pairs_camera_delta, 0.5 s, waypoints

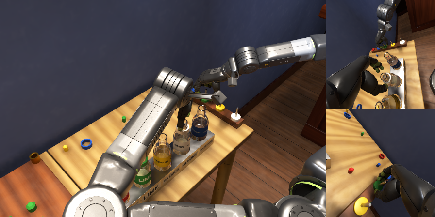R 161 -46 1115, -6 70 71, -92 -32 23, 26, tips 15 26 124, 24 67 125, 6 67 124, -10 40 64, -21 39 57. L 55 31 830, -1 73 68, -21 66 -72, 43, tips 15 -18 124, 25 -76 125, 6 -76 125, -10 -42 57, -22 -41 52. Base. Camera 775, 0 -73 -69

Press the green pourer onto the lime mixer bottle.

R: position x=-14 y=-22 z=-51 rotation rx=-0.4 ry=-0.2 rz=+0.2 grip=-15 thumb thumb_x=+2 thumb_y=+23 thumb_z=-7 index index_x=-2 index_y=-13 index_z=-3 middle middle_x=-1 middle_y=-11 middle_z=-3 ring ring_x=+0 ring_y=+0 ring_z=-5 little little_x=+0 little_y=+1 little_z=-4 | L: position x=-83 y=-46 z=-36 rotation rx=+0.1 ry=-8.2 rz=-7.9 grip=+5 thumb thumb_x=+0 thumb_y=+3 thumb_z=+0 index index_x=+0 index_y=-3 index_z=+0 middle middle_x=+0 middle_y=-2 middle_z=+0 ring ring_x=+0 ring_y=+1 ring_z=+8 little little_x=+1 little_y=+2 little_z=+7 | base forward=+0 left=+0 turn_left=+0.0
